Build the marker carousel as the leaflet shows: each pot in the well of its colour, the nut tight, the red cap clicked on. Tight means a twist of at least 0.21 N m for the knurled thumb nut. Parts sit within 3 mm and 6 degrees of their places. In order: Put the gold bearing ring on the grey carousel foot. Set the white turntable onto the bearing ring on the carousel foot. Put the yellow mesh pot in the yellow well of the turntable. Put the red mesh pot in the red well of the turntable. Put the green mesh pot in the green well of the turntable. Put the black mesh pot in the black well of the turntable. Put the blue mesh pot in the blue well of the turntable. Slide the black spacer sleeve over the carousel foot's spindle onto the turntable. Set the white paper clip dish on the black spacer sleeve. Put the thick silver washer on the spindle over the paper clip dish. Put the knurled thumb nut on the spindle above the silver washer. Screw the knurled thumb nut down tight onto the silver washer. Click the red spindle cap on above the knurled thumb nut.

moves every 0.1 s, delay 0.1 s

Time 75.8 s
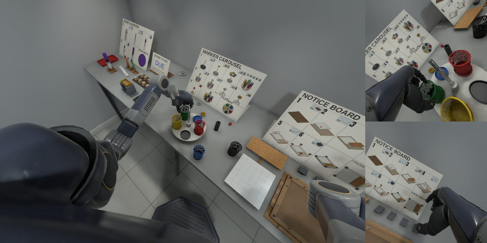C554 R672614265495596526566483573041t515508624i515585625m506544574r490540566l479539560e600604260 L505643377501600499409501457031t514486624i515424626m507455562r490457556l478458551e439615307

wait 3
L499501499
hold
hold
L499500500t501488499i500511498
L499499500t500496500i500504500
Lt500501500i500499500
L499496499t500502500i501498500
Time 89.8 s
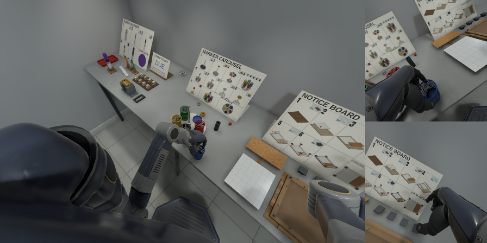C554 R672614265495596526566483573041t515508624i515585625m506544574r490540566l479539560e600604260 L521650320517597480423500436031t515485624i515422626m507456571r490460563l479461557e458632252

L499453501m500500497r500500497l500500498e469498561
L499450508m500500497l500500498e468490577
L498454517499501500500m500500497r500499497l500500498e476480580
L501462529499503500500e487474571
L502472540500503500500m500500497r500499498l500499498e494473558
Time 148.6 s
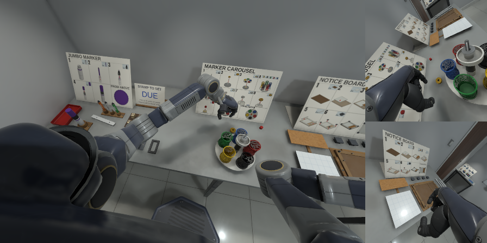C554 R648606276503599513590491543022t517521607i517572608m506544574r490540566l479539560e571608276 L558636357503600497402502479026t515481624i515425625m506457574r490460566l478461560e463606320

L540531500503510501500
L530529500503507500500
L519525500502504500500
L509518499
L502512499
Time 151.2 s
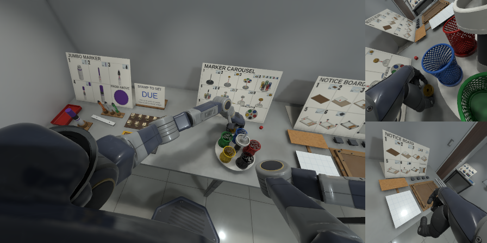C554 R648607276503599513590492543022t517521607i517572608m506544574r490540566l479539560e571608276 L575665357500600500400500493026t515481624i515425625m506457574r490460566l478461560e484603316

Lt500495500i500505500
Lt500496500i500505500
Lt500496500i500505500
Lt500496500i500505500
Lt500499500i500501500
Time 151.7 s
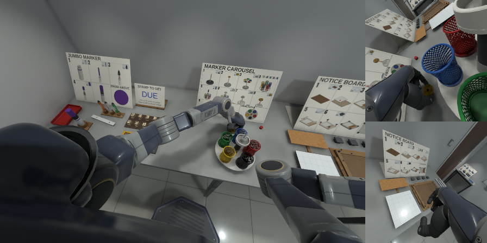C554 R648607276503599513590491543022t517521607i517572608m506544574r490540566l479539560e571608276 L575665357500600500400500493016t515475624i515432626m506457574r490460566l478461560e484603316

Lt500494498i500506498m500500499r500500499l501500499
Lt501489497i501511497m500500497r500500497l501500497
Lt501486496i502514496
L498492498m500500497r500500497l501500497
L496480497501499500500t501486497m500500497r500500497l501499497
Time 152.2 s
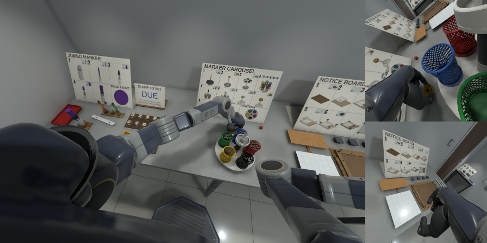C554 R648607276503599513590492543022t517521607i517572608m506544574r490540566l479539560e571608276 L575665357500600500400500493013t515473624i516434625m506457572r490460564l479461557e484603316

L490468494500494500500i501514496m500500497
L483461488500489500500m500500497r500500497l500500498e469508505
L477458482500486500500m500500497l500500498e467509503
L474457479500483500500m500500497r500499497l500500498
L473457478500481500500
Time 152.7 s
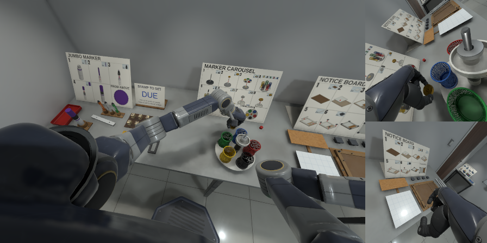C554 R648606276503599513590492543022t517521607i517572608m506544574r490540566l479539560e571608276 L568649353500600501402500479013t515473624i515434625m506456567r490460560l479460554e472606318

L473458478499481500500m500500497r500499498l500499498
L476459478499481501500
L481459476499481501500
L491459472500481501500m500499499r500499499l500499499
L506461469500482501500
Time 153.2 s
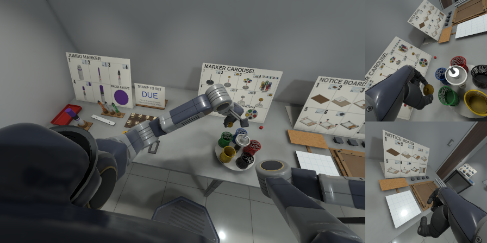C554 R648606276503599513590491543022t517521607i517572608m506544574r490540566l479539560e571608276 L555624339501600501418501443013t515473624i515434625m506456563r490459557l478459552e464610315

L518466469500485501500
L523475472500488500500m500499500r499499499e537479507
L519485480500491500500
L511496489
L504503495499499500500
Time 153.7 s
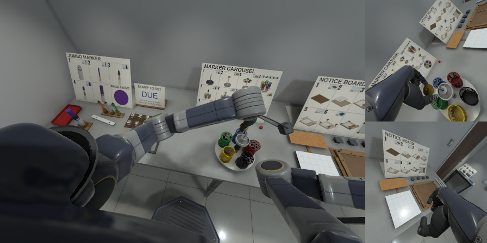C554 R648607276503599513590492543022t517521607i517572608m506544574r490540566l479539560e571608276 L564611326500600501433501425014t515473624i515434625m506455563r490457556l478458551e480602319

L499504498
L498501499500500500500
L499500499
hold
hold
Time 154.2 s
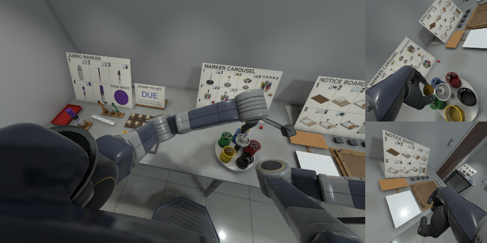C554 R648607276503599513590491543022t517521607i517572608m506544574r490540566l479539560e571608276 L565612325500600500434500425014t515473624i515434625m506455563r489457556l478458551e481602318

hold
L502500497
L505501494
L507503493
L506504493
L503504495
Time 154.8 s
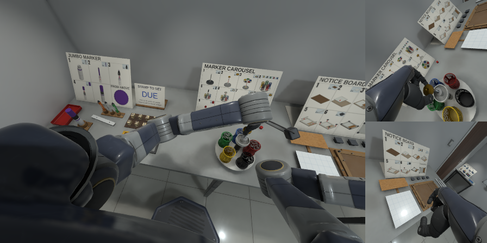C554 R648607276503599513590491543022t517521607i517572608m506544574r490540566l479539560e571608276 L567613324500600500434500425014t515473624i515434625m506455563r489457556l478458551e483602317

L500503498
L499502500
hold
hold
hold
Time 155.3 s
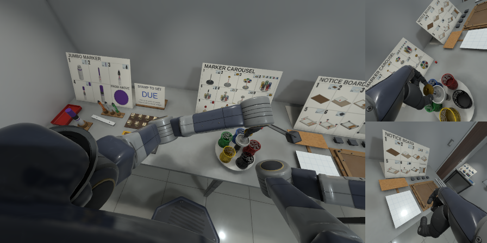C554 R648607276503599513590491543022t517521607i517572608m506544574r490540566l479539560e571608276 L568615323500600500434500425014t515473624i515434625m506455563r489457556l478458551e484603316

L498500499
L498501499
L498502499
L499504499
L499505500
L499504500
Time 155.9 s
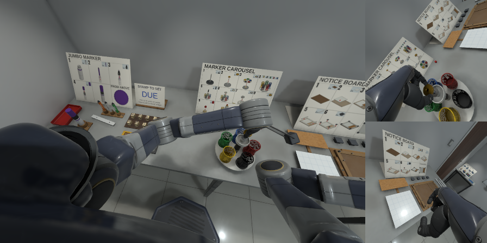C554 R648607276503599513590492543022t517521607i517572608m506544574r490540566l479539560e571608276 L568617322500600500434500425014t515473624i515434625m506455563r489457556l478458551e483604316

L499504499
L499505499
L498505499
L498504500
L499504500
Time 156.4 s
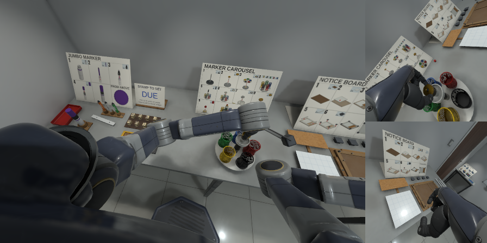C554 R648607276503599513590492543022t517521607i517572608m506544574r490540566l479539560e571608276 L568620323500600500434500425014t515473624i515434625m506455563r489457556l478458551e482605315

L499504499
L499504499
L499504499
L498503499
L499499499
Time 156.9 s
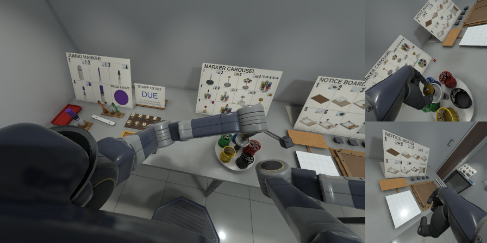C554 R648607276503599514590491543022t517521607i517572608m506544574r490540566l479539560e571608276 L568622323500600501434500425014t515473624i515434625m506455563r489457556l478458551e481606314

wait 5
Lt501485496
Lt500498499i500502499m500500502r500500501l500500501
Lt500505500i500495500r500501502l500501502
Lm500500503r500501503
Ll501501502
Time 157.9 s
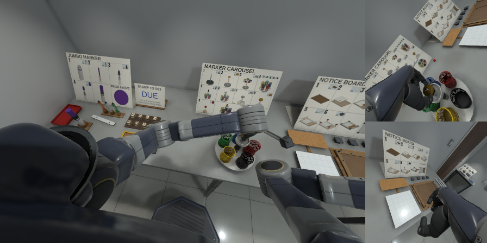C554 R648607276503599513590492543022t517521607i517572608m506544574r490540566l479539560e571608276 L568622322500600500434500425018t514476624i515431625m506455565r490458557l478459552e481606314

L498499500m500500502r500500502l501500502
Lm500500502
Lt500497500i500503500r500500501
Lt501490499i501510499m500500502r500500501l500500501
Lt501483497i502517497
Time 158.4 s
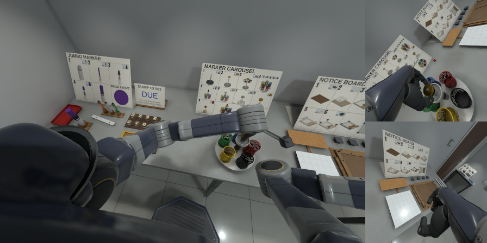C554 R648607276503599513590491543022t517521607i517572608m506544574r490540566l479539560e571608276 L568622323500600500434500425020t514477624i515429625m506455567r490458560l478459554e481606314

Lt501482496i502518496r500500501
Lt497483496i503517495
hold
Lt496483496i504517495l501500501
Lt498482496i505518495m500500501
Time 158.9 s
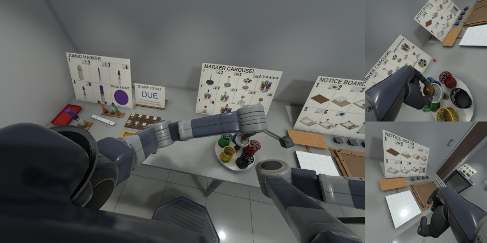C554 R648607276503599513590492543022t517521607i517572608m506544574r490540566l479539560e571608276 L568622323500600500434500425013t512473624i516434625m506455569r490458561l478459555e481606314

Lt498480496
Lt500480496i503518494
Lt502480496i500518494r500500501
Lt504480497i499518494
Lt505481497
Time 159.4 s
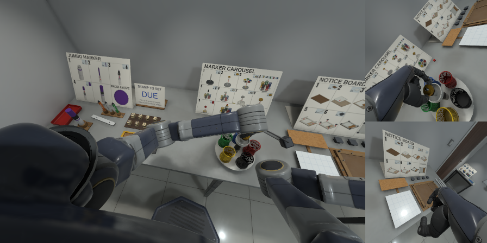C554 R648607276503599514590491543022t517521607i517572608m506544574r490540566l479539560e571608276 L568622323500600500434500425007t502468624i527438625m506455569r490458562l479459556e481606314

Lt496499500i503500500
Lt495502500i504497500
L499500500t497504500i502496500
Lt504507500i497494500
Lt511509500i489492500
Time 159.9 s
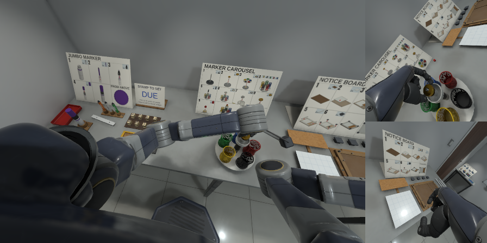C554 R648607276503599513590492543022t517521607i517572608m506544574r490540566l479539560e571608276 L568622323500600500434500425008t496469624i532437625m506455569r490458562l479459556e481606314

Lt516508500i485493500
Lt513503500i488497500
Lt508495499i494505499
Lt503486497i499514497
Lt502482496i501518496
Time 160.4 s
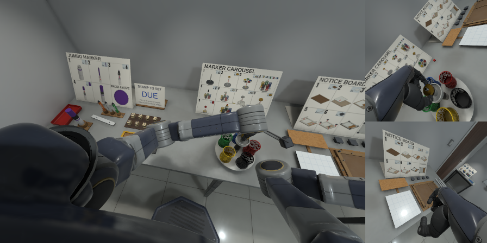C554 R648607276503599513590492543022t517521607i517572608m506544574r490540566l479539560e571608276 L568622323500600500434500425016t514474624i516432625m506455569r490458562l479459556e481606314

Lt498483496i502517496
Li503517496
Lt497483496i504517495
Lt498482496i505517495
Lt498481496i505518495
Lt499480496
